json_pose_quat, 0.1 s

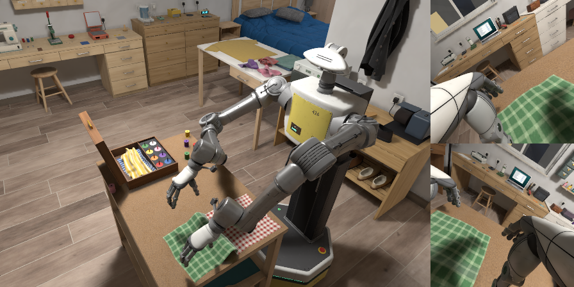R 710 -81 138, 2 10 -99, 100 -1 2, 104, tips 9 -10 133, 25 113 134, 7 112 135, -11 113 131. L 774 125 80, 2 -10 -99, -100 0 -2, 102, tips 9 8 133, 25 -110 136, 7 -111 136, -11 -111 132. Base. Camera 1077 681 1054, -45 -67 -59, -84 54 2
{"right": {"position": [0.710, -0.081, 0.138], "rotation": [0.030, -0.709, -0.704, -0.044], "gripper": 0.104, "thumb": [0.009, -0.010, 0.133], "index": [0.025, 0.113, 0.134], "middle": [0.007, 0.112, 0.135], "ring": [-0.011, 0.113, 0.131]}, "left": {"position": [0.774, 0.125, 0.080], "rotation": [0.029, 0.705, -0.707, 0.042], "gripper": 0.102, "thumb": [0.009, 0.008, 0.133], "index": [0.025, -0.110, 0.136], "middle": [0.007, -0.111, 0.136], "ring": [-0.011, -0.111, 0.132]}, "base": [0.000, 0.000, 0.000]}

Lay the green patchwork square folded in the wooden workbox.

{"right": {"middle": [0.007, 0.113, 0.135]}, "left": {"position": [0.775, 0.118, 0.080], "gripper": 0.103, "thumb": [0.009, 0.009, 0.133], "index": [0.025, -0.111, 0.136]}, "base": [-0.001, 0.006, 0.000]}
